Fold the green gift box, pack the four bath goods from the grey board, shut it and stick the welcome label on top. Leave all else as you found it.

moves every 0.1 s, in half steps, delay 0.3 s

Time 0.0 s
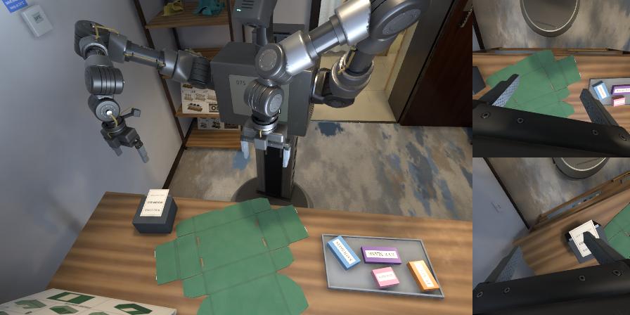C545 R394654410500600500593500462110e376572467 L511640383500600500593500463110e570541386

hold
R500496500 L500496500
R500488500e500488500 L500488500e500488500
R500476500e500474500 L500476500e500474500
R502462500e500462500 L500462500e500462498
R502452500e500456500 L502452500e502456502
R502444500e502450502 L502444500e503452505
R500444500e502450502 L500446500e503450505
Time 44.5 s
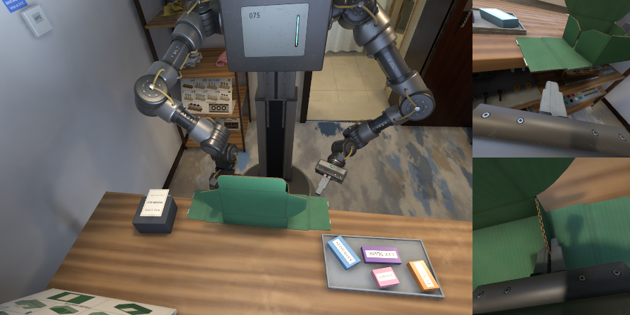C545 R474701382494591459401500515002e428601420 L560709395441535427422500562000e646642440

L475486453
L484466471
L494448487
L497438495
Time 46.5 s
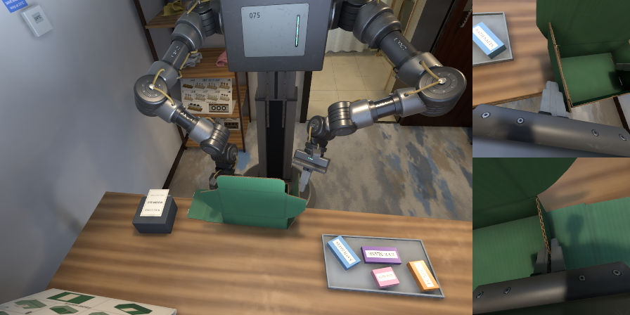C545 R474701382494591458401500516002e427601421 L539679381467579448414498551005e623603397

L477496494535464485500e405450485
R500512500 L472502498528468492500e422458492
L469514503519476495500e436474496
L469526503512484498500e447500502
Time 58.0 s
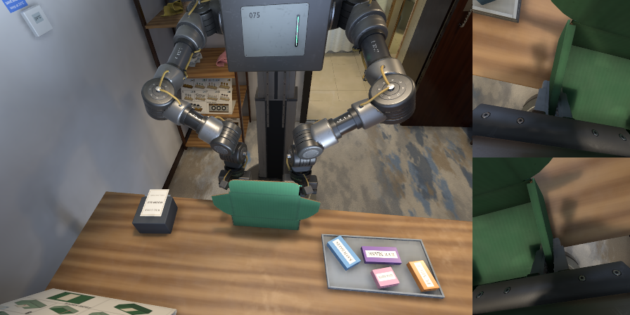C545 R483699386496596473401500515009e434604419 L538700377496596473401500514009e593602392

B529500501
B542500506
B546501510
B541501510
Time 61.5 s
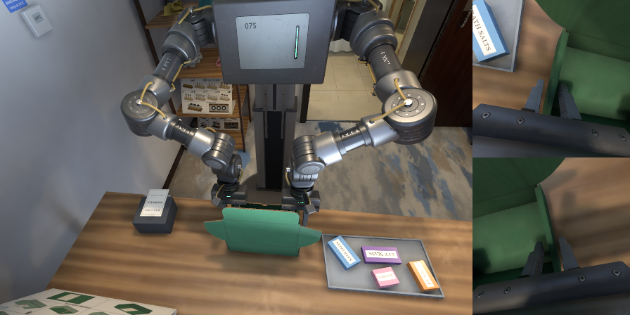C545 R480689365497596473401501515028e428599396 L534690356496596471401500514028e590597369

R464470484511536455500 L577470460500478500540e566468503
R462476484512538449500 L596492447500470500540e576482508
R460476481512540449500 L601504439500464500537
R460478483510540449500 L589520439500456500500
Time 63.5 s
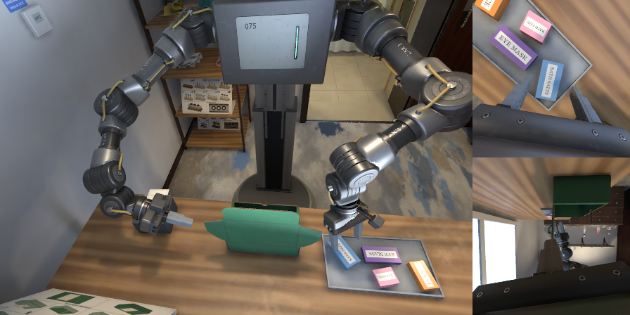C545 R454662344593532483511518598000e397608419 L565684335513595472409500459071e608589369

hold
hold
R500500500500500500500
hold
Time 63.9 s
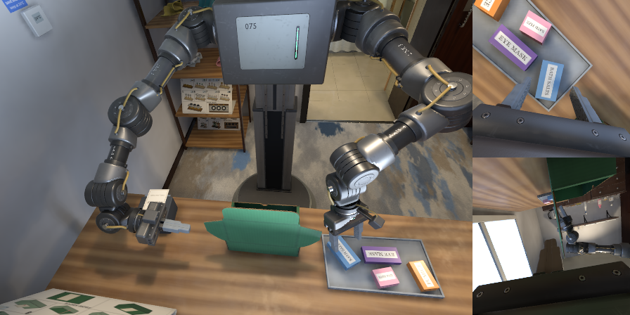C545 R454660340597518486514501599000e412609408 L565684335513595472409500459071e608589369

hold
hold
L502524498500500500497
L505546495
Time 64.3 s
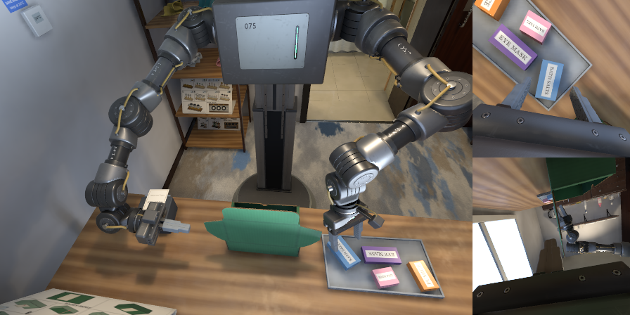C545 R454660340598517486514500599000e412610408 L565684335513595472409500459071e608589369

L507560495
R500500500 L505556495
L503552496
L502542498
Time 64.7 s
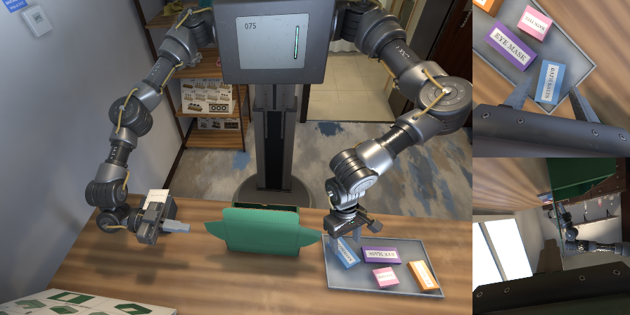C545 R454660340598517486514500599000e412610408 L566690335513595472409500459068e607592369

L500524500
hold
L500500500
L500500500500500500481
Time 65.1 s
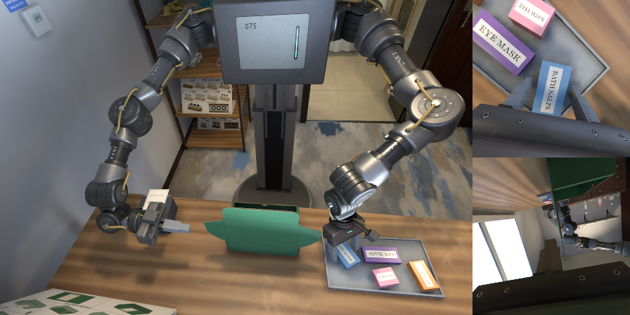C545 R454660340598517486514500599000e412610408 L566699334513595472409500459068e606599371

hold
L500500500
hold
hold
hold
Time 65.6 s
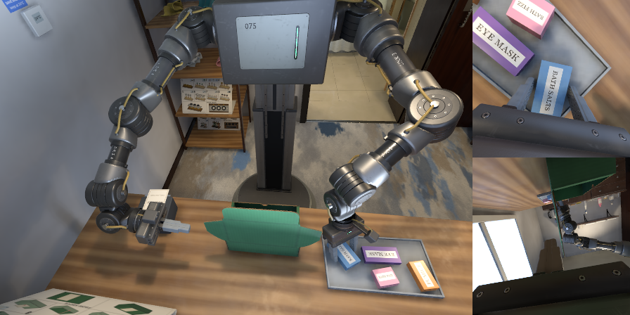C545 R454660340598517486514500599000e412610408 L566700334513595472409500459053e605600371

L500474500e503480496
L500446502e511462494
L493418507498506500500e516442490
L486414522500516500500
L469416540500534500500
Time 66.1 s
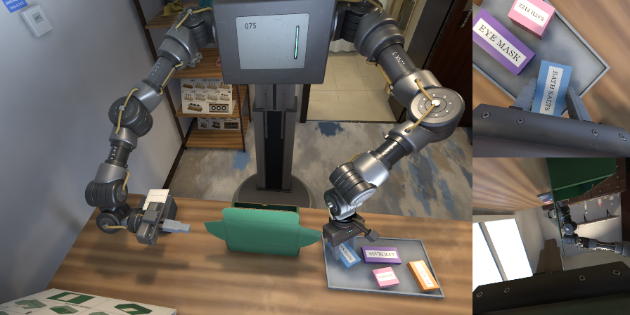C545 R454660340598517486514500599000e412609408 L566697334513595472409500459050e606599371

L452430557500548500500
L433450564500552500500
L417468564500548500500
L402486557502538500500
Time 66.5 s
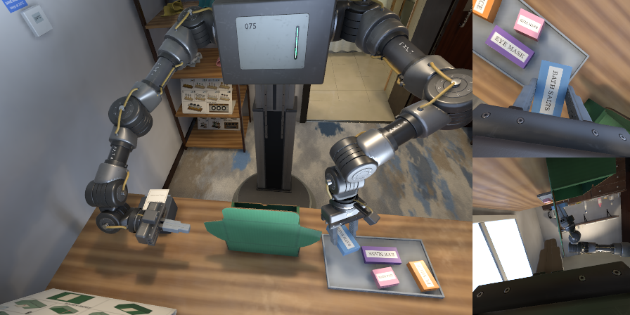C545 R454660340598517486514500599000e412610408 L562681339508595470404500473050e609588369

L395496548502528500500e415498488
L391502537500520500500e396488489
L388502527500514500500e383480495
L388502518500508500500e382490503
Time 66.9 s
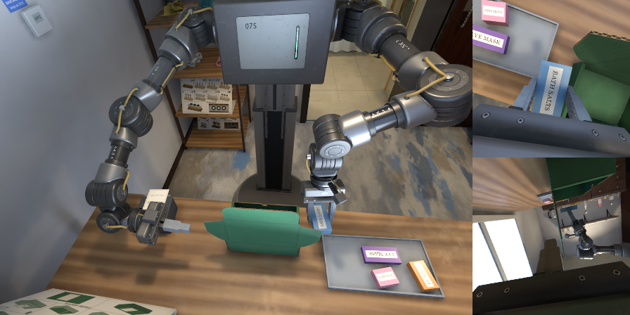C545 R454660340598517486514500599000e412610408 L546675351499595469400500503050e603584368

L386500514500504500500
L389502512
L389504510500502500500
L404520507500502500500
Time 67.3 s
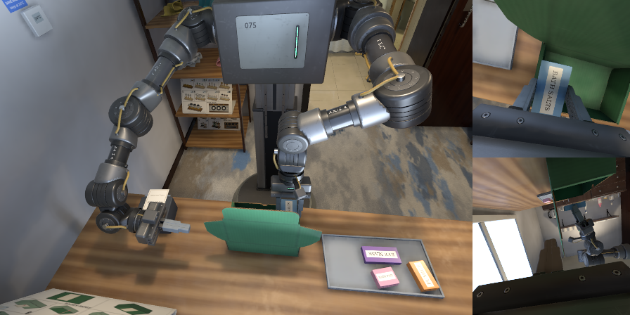C545 R454660340598517486514500599000e412609408 L523676356496595469401500512050e581582367

L424540504
L456562497500502502500
L479576493
L496580489
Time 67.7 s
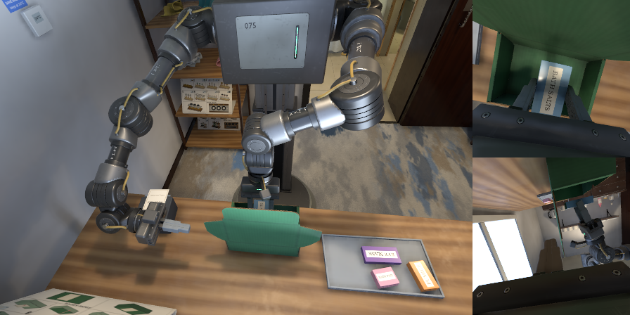C545 R454660340598517486514500599000e412609408 L503679358497595470401501513050e561585371

L500576490
L501560494
L500544498498500500512
L500522500
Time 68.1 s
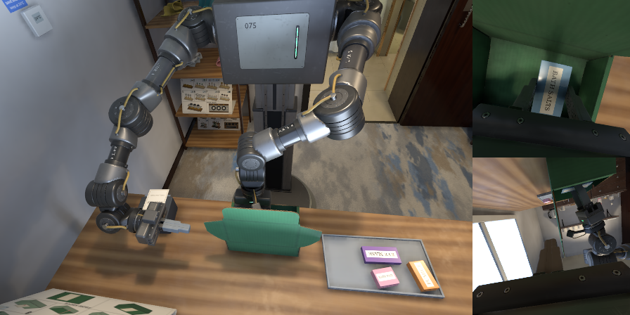C545 R454660340597517486514500599000e412609408 L498693357496595470401500514050e554595375

L500508500
hold
hold
hold
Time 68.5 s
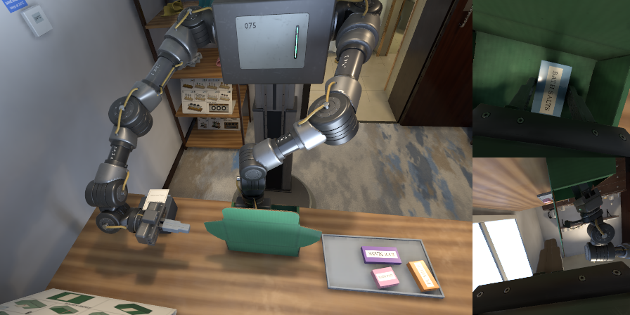C545 R454660340598517486514500599000e412609408 L498701356496595469401500514062e553602377

L501472504
L503442509
L502416511
L504408511
L517412507
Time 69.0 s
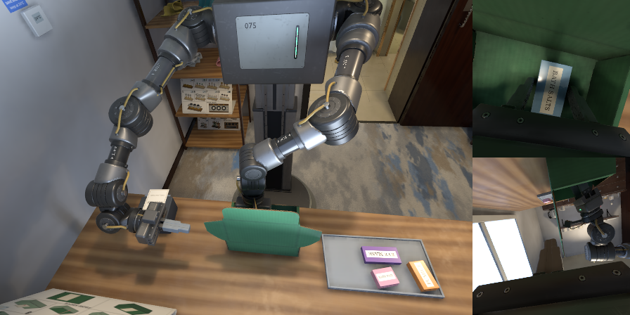C545 R454660340598517486514500599000e412609408 L498701356496595469401500514062e553601377

L538426504
L571454499
L598478494502498500500
L615492488
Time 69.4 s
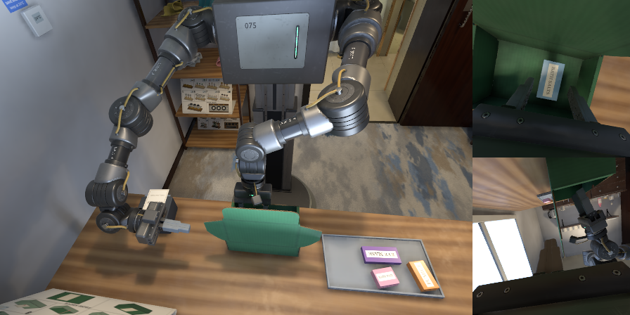C545 R454660340598517486514500599000e412609408 L499683359495595469401500514062e556590373

L620496487
L620498485
L618498483500498498500e616486494
L619498479500496498500e611486504
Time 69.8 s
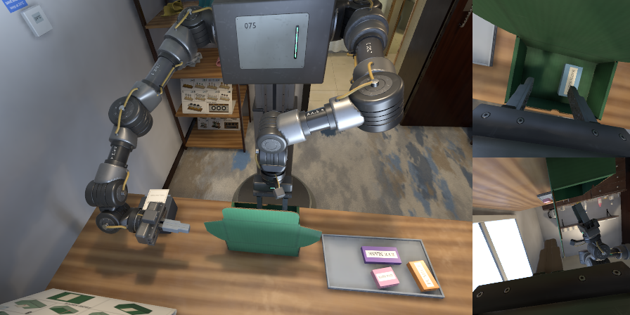C545 R454660340598517486514500599000e412609408 L516676358495595469401500513062e573585368

L616498474500494500500e612490512
L614498470500494500500e613492518
L615498466500494500500e612490524
L616500462500494500500
